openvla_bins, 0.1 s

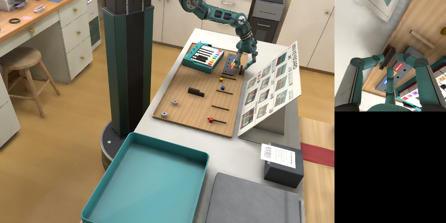R 385 -240 1464, -7 75 66, -95 -24 18, 33, tips 0 -25 153, 22 12 153, -21 12 152. Base. Camera 1575, 7 -75 -65

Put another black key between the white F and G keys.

128 130 130 128 128 128 57 128 128 128 128 128 128 128 128 128 128 128 128
